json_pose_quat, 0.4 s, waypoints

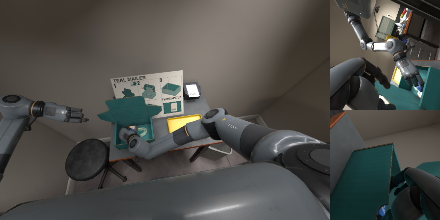R 445 150 903, 61 -17 -77, 37 93 8, 21, tips 16 20 124, 26 71 125, 6 45 64, -14 43 57. L 467 332 1095, 32 -50 -81, 48 82 -32, 17, tips 17 -23 123, 26 -69 125, 6 -44 75, -13 -40 67. Base. Head -9 57. Camera 119 -10 1615, 53 -8 -84, -15 -99 0
{"right": {"position": [0.445, 0.150, 0.903], "rotation": [0.339, 0.190, 0.921, -0.025], "gripper": 0.021, "thumb": [0.016, 0.020, 0.124], "index": [0.026, 0.071, 0.125], "middle": [0.006, 0.045, 0.064], "ring": [-0.014, 0.043, 0.057]}, "left": {"position": [0.467, 0.332, 1.095], "rotation": [0.220, 0.204, 0.928, -0.221], "gripper": 0.017, "thumb": [0.017, -0.023, 0.123], "index": [0.026, -0.069, 0.125], "middle": [0.006, -0.044, 0.075], "ring": [-0.013, -0.040, 0.067]}, "base": [0.000, 0.000, 0.000], "head": [-0.152, 1.000]}

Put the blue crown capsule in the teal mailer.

{"right": {"position": [0.445, 0.149, 0.903], "rotation": [0.339, 0.190, 0.921, -0.024], "gripper": 0.025, "thumb": [0.016, 0.018, 0.124], "index": [0.026, 0.073, 0.125], "middle": [0.006, 0.045, 0.063], "ring": [-0.013, 0.043, 0.056]}, "left": {"position": [0.467, 0.332, 1.096], "index": [0.025, -0.069, 0.125], "middle": [0.006, -0.044, 0.076], "ring": [-0.013, -0.040, 0.066]}, "head": [-0.150, 0.999]}
